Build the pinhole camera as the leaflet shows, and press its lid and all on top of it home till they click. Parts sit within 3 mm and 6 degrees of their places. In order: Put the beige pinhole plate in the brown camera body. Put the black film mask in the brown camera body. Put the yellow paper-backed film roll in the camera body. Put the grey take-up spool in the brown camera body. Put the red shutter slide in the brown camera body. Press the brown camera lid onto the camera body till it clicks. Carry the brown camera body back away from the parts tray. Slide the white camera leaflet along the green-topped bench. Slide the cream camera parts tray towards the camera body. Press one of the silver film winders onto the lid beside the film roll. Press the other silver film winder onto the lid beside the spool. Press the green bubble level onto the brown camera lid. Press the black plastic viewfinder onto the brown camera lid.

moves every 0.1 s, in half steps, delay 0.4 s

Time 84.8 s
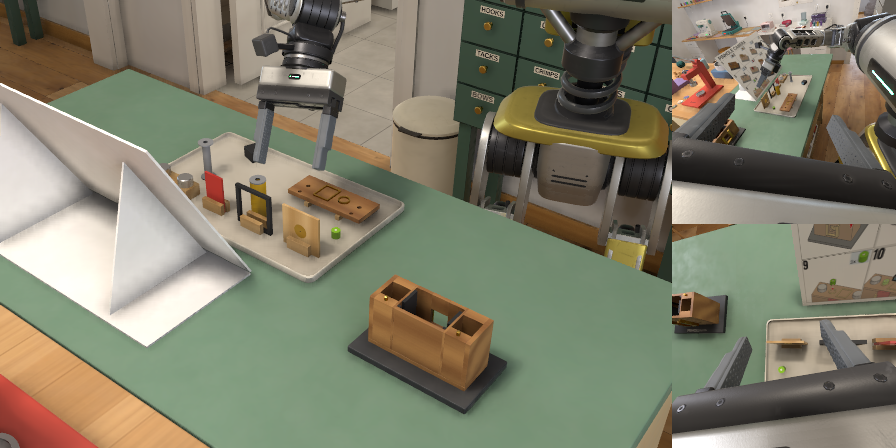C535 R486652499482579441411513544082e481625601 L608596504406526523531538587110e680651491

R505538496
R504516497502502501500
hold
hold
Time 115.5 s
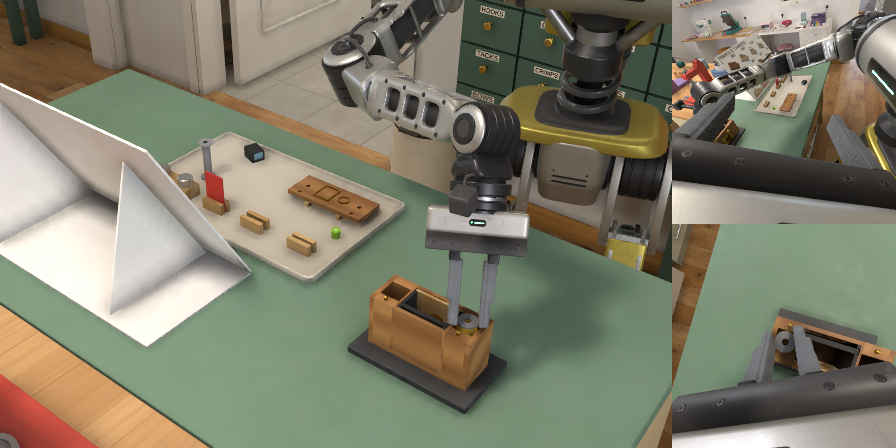C535 R540664433492586450401500516023e510627523 L608596504406526523532538587110e680651491

hold
hold
R489476512500504500506
R476454528500508500500
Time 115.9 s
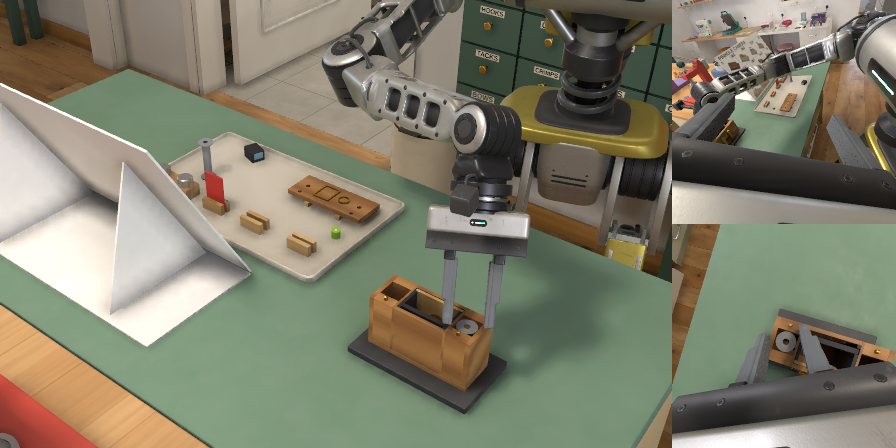C535 R540664433492586449401500516035e510627523 L608596504406526523532538587110e680651491

R454456555500514500500
R438478578500520500500
R427494590501524498500
R426500592503526499500
R426500592503526499500
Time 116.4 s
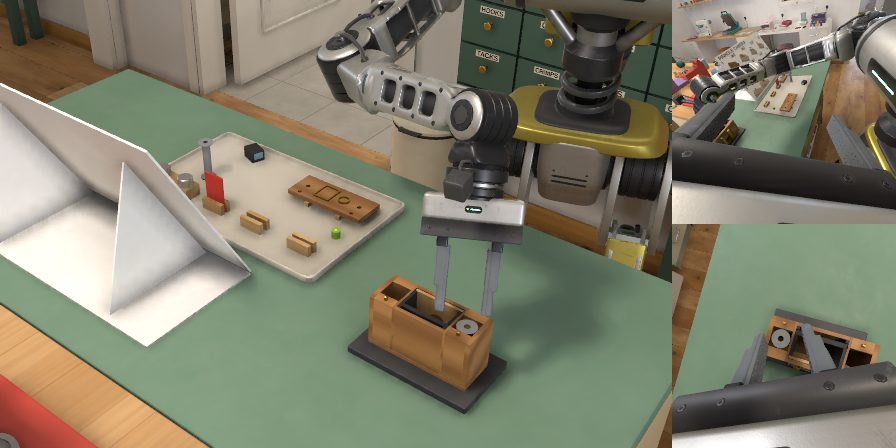C535 R537659435490586449402500518041e507625525 L608596504406526523532538587110e680651491

R426502592502526501500
R425502593502526501500
R426504594503526499500
R426502594501526498500
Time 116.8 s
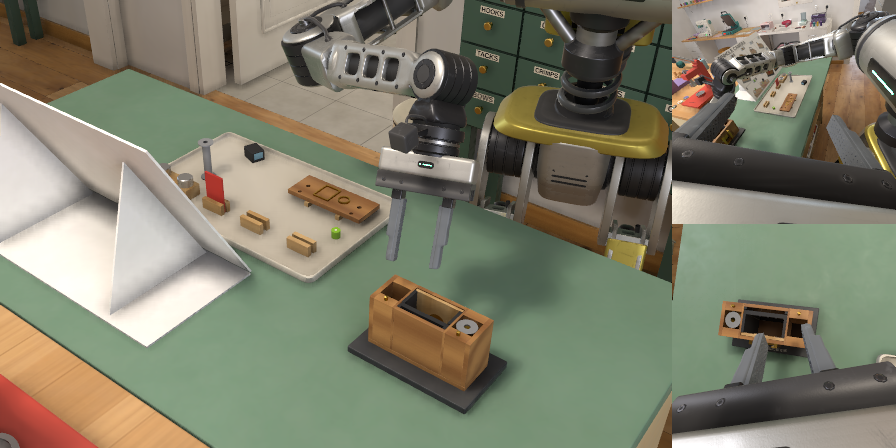C535 R523656453483586452406501534041e494626538 L608596504406526523532538587110e680651491

R426502592501524498500
R426502592503524499500
R426502592503526499500
R427502593502526501500
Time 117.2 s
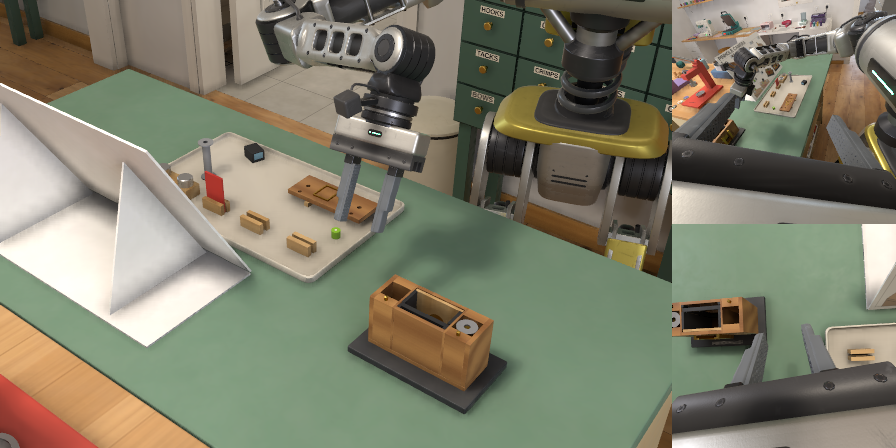C535 R507656473474586456414500551041e484625556 L608596504406526523532538587110e680651491

R427502593502526501500
R427502593502524501500
R427500593501524498500
R427500593501526498500
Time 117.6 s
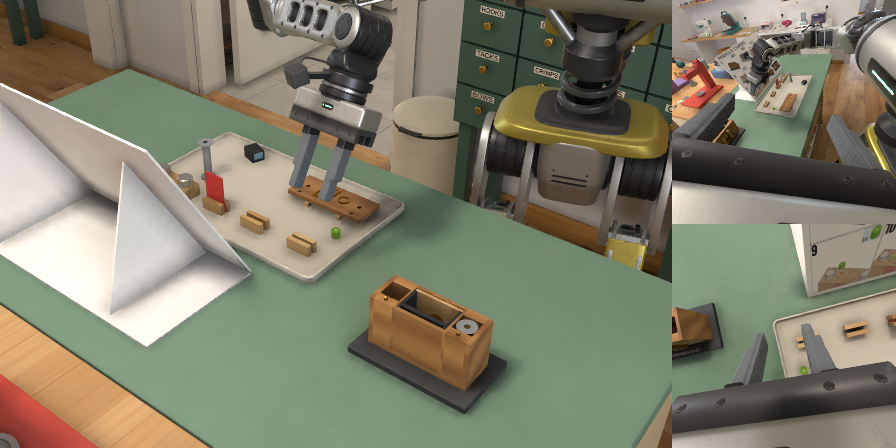C535 R492656492467587462425501566041e478620577 L608596504406526523532538587110e680651491

R427500593500526500500
R430502592502524501500e532446576
R431502590503524499500
R431506586501524498500
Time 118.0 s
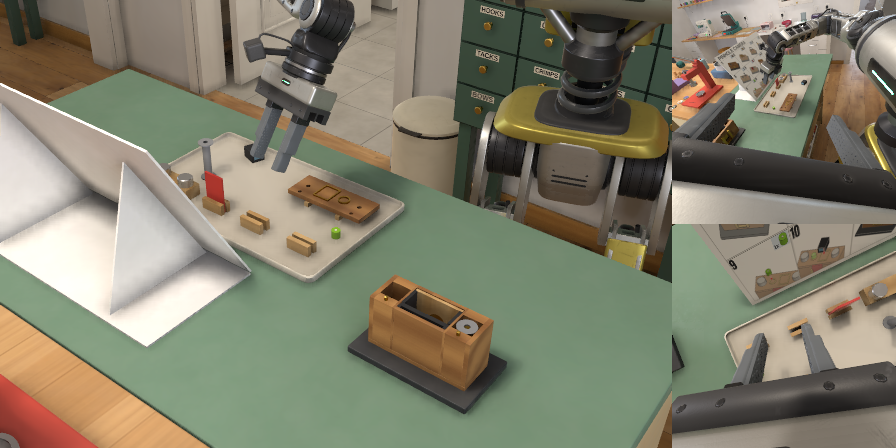C535 R476657512461587469438500578041e478609599 L608596504406526523532538587110e680651491

R436512581500522500500
R451522565500518500500
R465528547502512501500
R480520525502506501500
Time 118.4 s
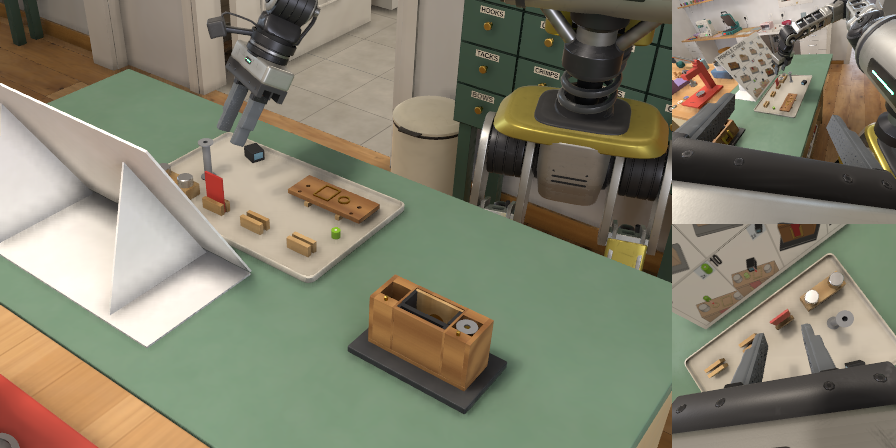C535 R461657531456587477454500589041e485597615 L608596504406526523532538587110e680651491

hold
hold
hold
hold
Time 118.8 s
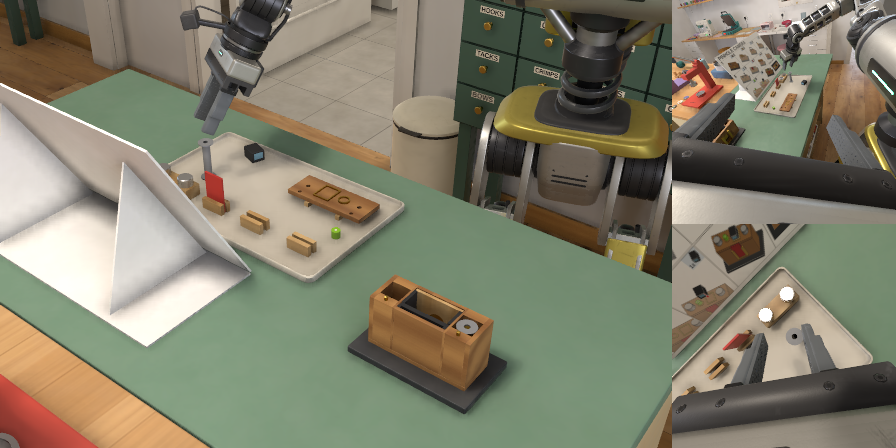C535 R450661545454587483466500594041e490591622 L608596504406526523532538587110e680651491

R500512500
R500524500
R500528500
R500524500
R500520500
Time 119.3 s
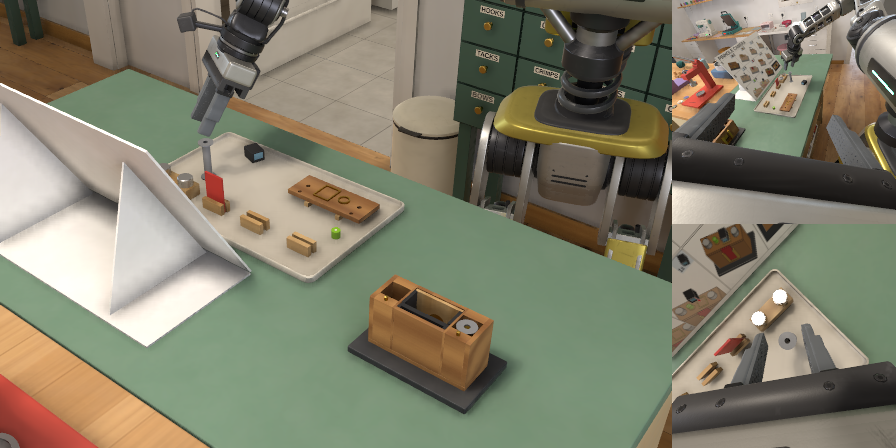C535 R449662547454587484466500594041e490590622 L608596504406526523532538587110e680651491

R502518501
hold
R501504498
hold
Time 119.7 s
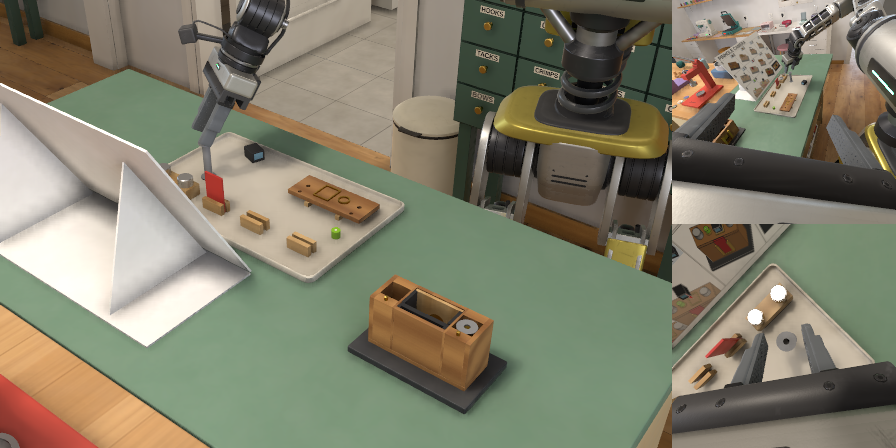C535 R449667546454587484466500594041e489591621 L608596504406526523532538587110e680651491

R500500500500500500460
hold
hold
hold
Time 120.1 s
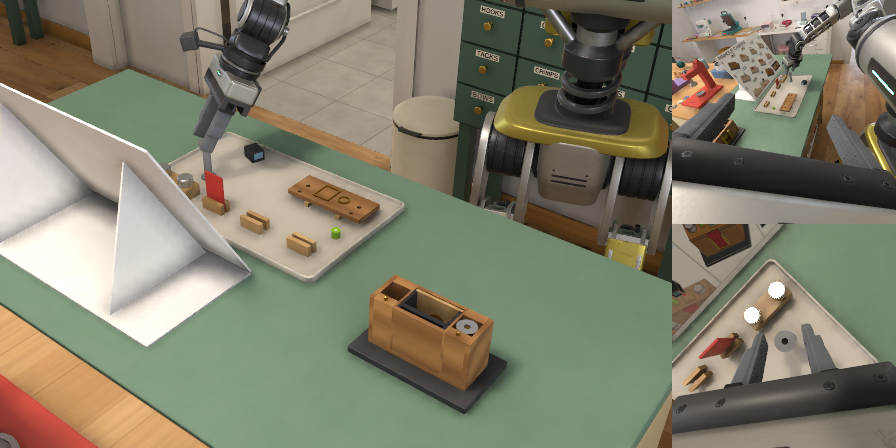C535 R449669547454587484466500594041e488592620 L608596504406526523532538587110e680651491

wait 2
R500480500
R500458500
R502438496
R506424489500498500500
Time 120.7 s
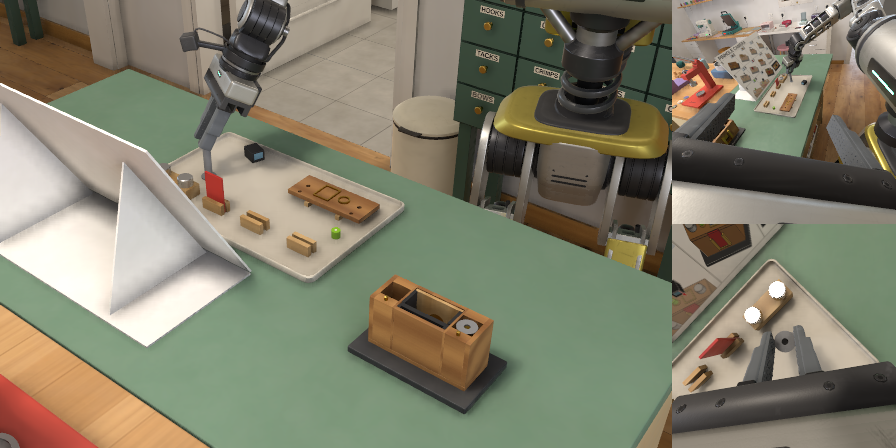C535 R449669546454587484466500594024e488592620 L608596504406526523532538587110e680651491

R519414474501492498500
R531414455501488498500
R545434433500482500500
R556458417500478500500
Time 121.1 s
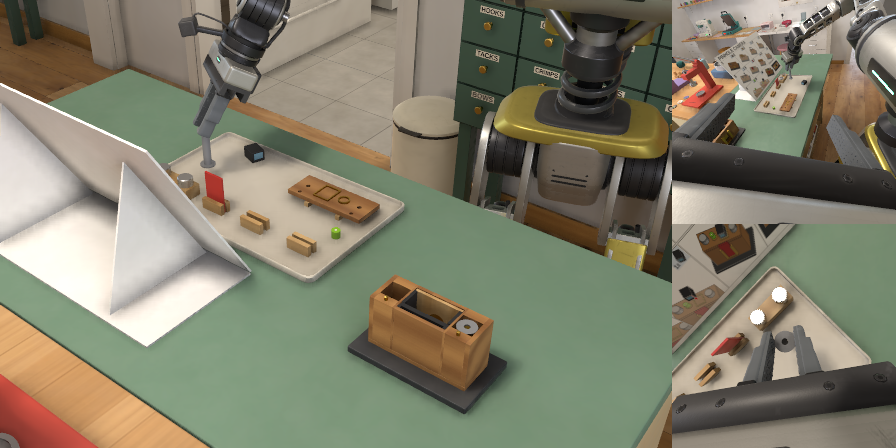C535 R449662546453587484466500594024e490590622 L608596504406526523532538587110e680651491

R563480409500476500500
R566492406500476500500
R567500405498476499500
R566500404498476499500
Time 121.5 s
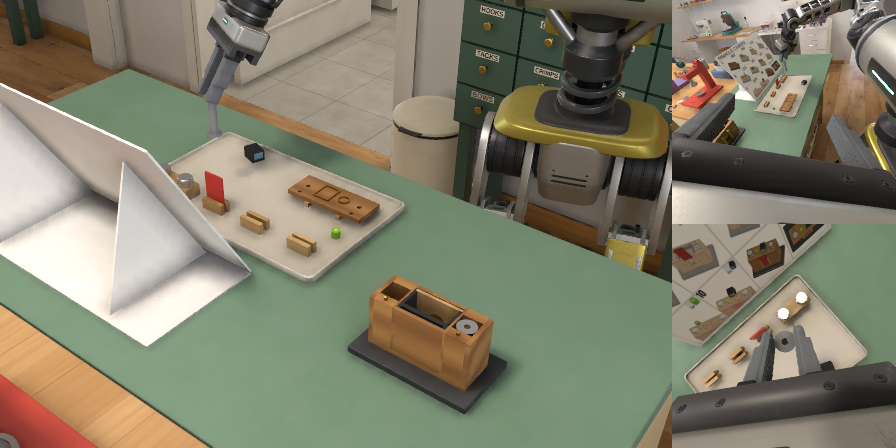C535 R455645537456587480458500591024e488592620 L608596504406526523532538587110e680651491

R565500405499474502500e480564398
R566500406499474502500e491554395
R567500405500474500500e500542391
R567500405500474500500
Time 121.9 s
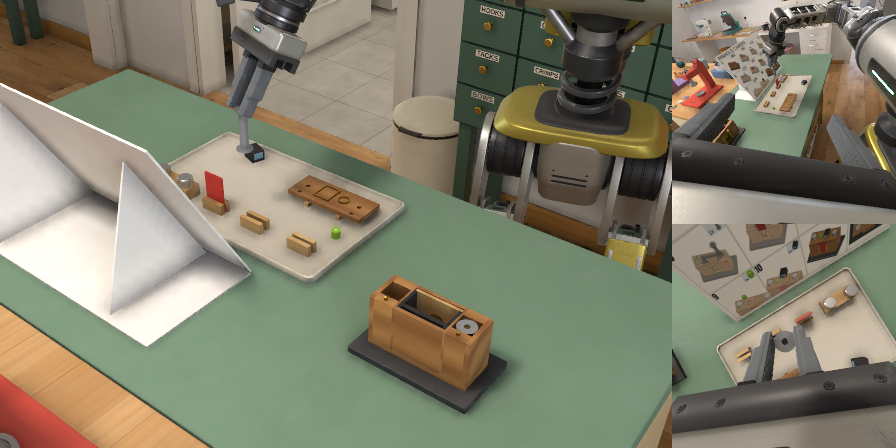C535 R470642518460587472443500582024e480604603 L608596504406526523532538587110e680651491

R567500405498476499500
R568500407498476499500
R568500407500474500500
R568500407499474502500
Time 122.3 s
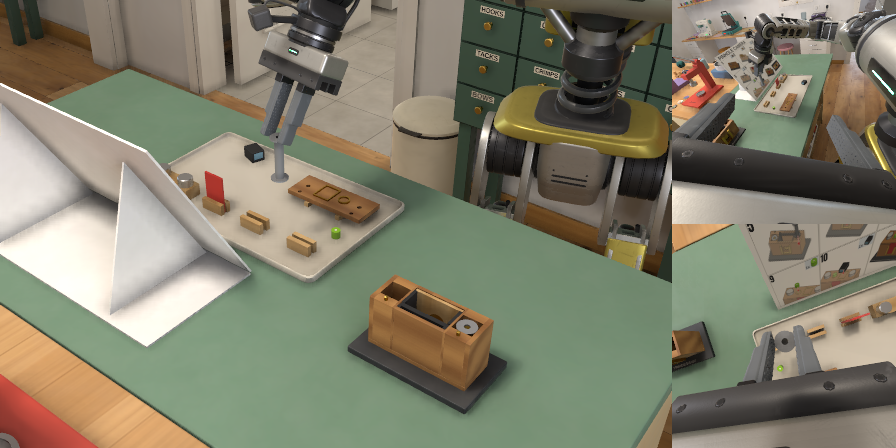C535 R484642498466587465428500570024e477616580 L608596504406526523531538587110e680651492

R568500407497474501500
R565502410498476499500
R563506413498478499500
R559512420498478499500
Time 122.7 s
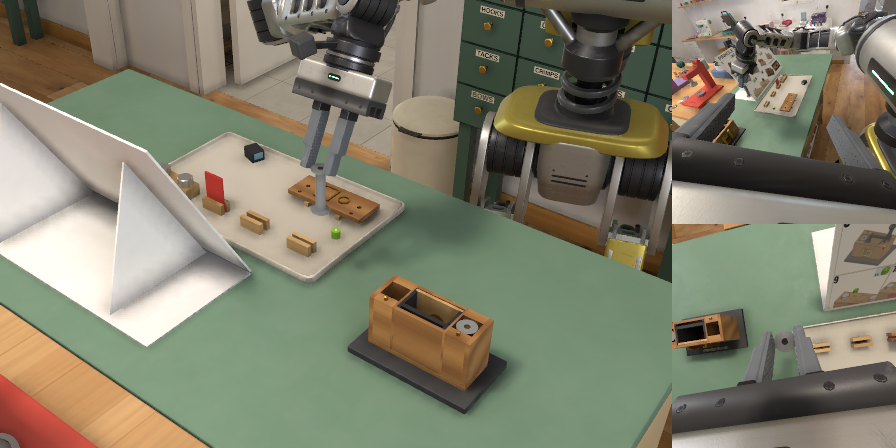C535 R498642477473588460417500556024e482621558 L608596504406526523531538587110e680651491

R545522438498482499500
R530530457498488499500
R514522478
R504508493500498500500
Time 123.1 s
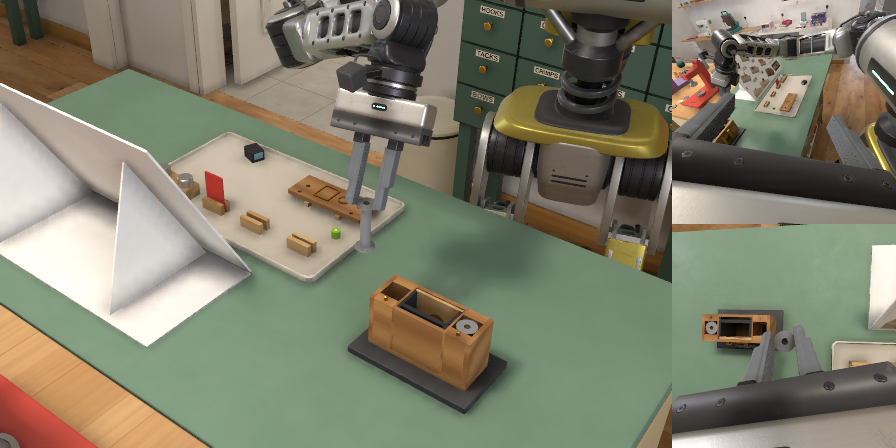C535 R512642458480587456408500540024e491622541 L608596504406526523531538587110e680651491

R500500500
hold
hold
R499504502498500499500
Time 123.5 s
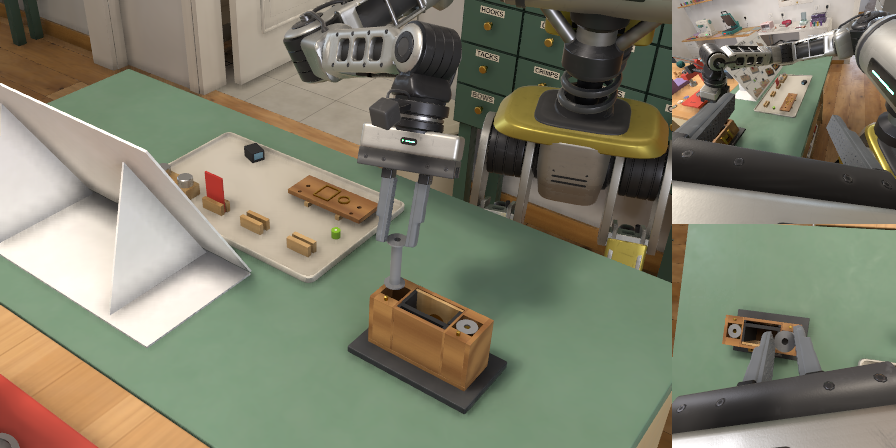C535 R520647448485587453405500531024e497623534 L608596504406526523532538587110e680651491

R499508502
R500510500499500497500
R500508500
R500508500
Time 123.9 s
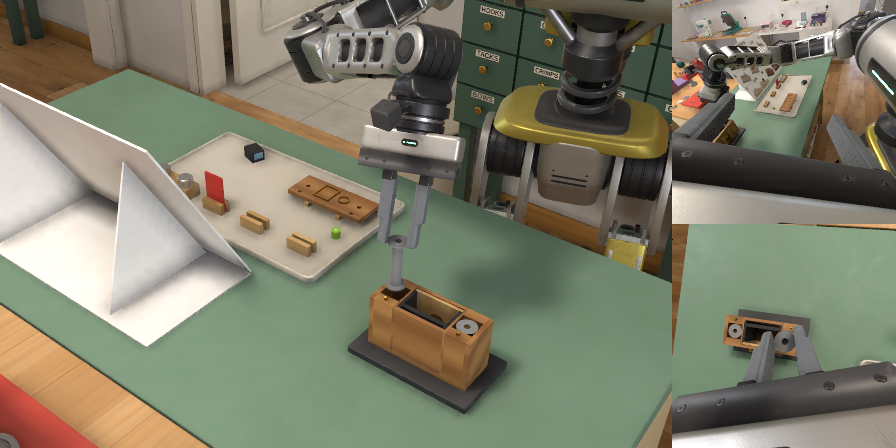C535 R520647448485587453405500531024e497623534 L608596504406526523532538587110e680651491

R500508500
R500510500
R500510500
R500510500
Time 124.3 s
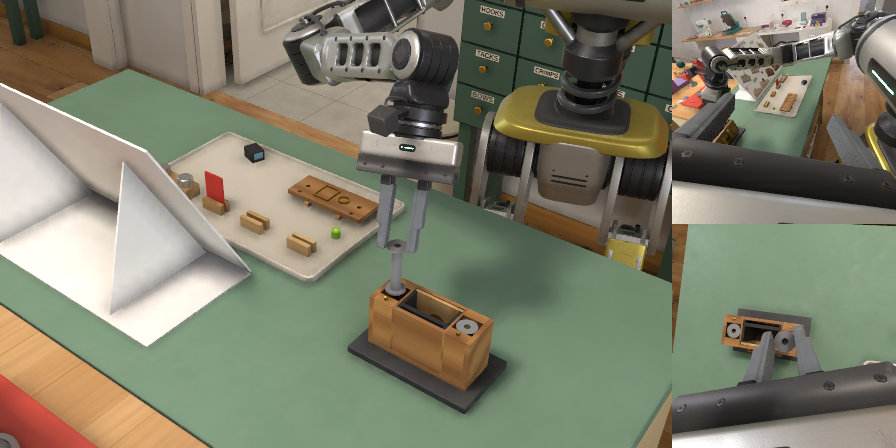C535 R520649448486587453405502531024e496625535 L608596504406526523532538587110e680651491

R500508500
R500510500
R500510500
R500512500
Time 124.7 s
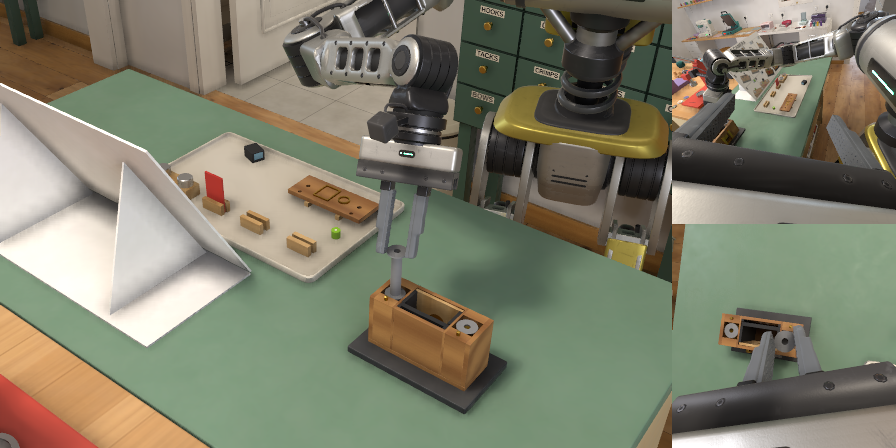C535 R520651448486587453405502531024e496625535 L608596504406526523532538587110e680651491

R500512500
R500512500
R500510500
R500512500
